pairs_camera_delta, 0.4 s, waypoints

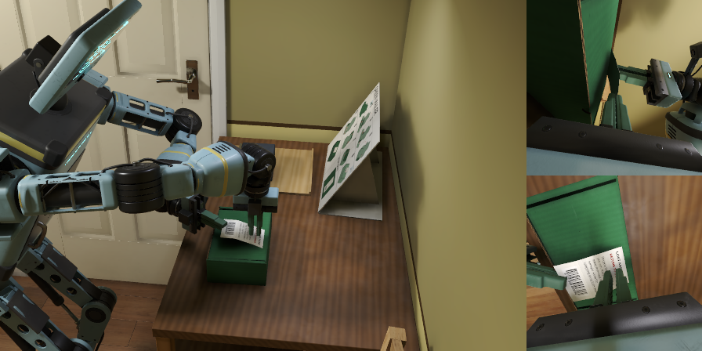R -21 141 1536, -3 85 52, 100 6 -5, 8. L -109 130 1554, 82 35 -45, 6 -83 -55, 0. Base. Camera 1041, 2 -85 -53

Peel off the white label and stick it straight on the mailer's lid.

R: position x=-1 y=+23 z=+15 rotation rx=+0.1 ry=+0.0 rz=+0.0 grip=+1 | L: position x=-1 y=+7 z=+4 grip=-1 | base forward=+0 left=+0 turn_left=+0.0
